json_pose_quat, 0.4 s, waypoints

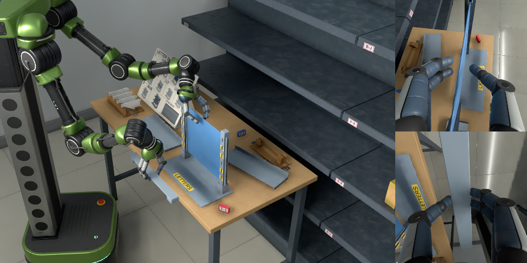R 495 -471 200, -5 -3 -100, -86 -51 6, 28, tips 0 -23 145, 12 22 146, -12 22 146. L 703 -231 302, 44 -50 -74, -82 -57 -10, 29, tips 0 24 145, 12 -22 146, -12 -22 146. Base. Camera 583 -1950 1421, 5 82 -57, 100 -6 0
{"right": {"position": [0.495, -0.471, 0.200], "rotation": [0.025, 0.870, -0.493, -0.014], "gripper": 0.028, "thumb": [0.000, -0.023, 0.145], "index": [0.012, 0.022, 0.146], "middle": [-0.012, 0.022, 0.146]}, "left": {"position": [0.703, -0.231, 0.302], "rotation": [0.124, 0.819, -0.447, 0.337], "gripper": 0.029, "thumb": [0.000, 0.024, 0.145], "index": [0.012, -0.022, 0.146], "middle": [-0.012, -0.022, 0.146]}, "base": [0.000, 0.000, 0.000]}

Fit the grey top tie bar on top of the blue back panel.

{"right": {"position": [0.557, -0.408, 0.257], "rotation": [0.028, 0.870, -0.493, -0.019], "gripper": 0.013, "thumb": [0.000, 0.005, 0.134], "index": [0.012, -0.001, 0.137], "middle": [-0.012, -0.001, 0.136]}, "left": {"position": [0.742, -0.142, 0.375], "rotation": [0.091, 0.861, -0.361, 0.347], "index": [0.012, -0.023, 0.146], "middle": [-0.012, -0.023, 0.146]}}
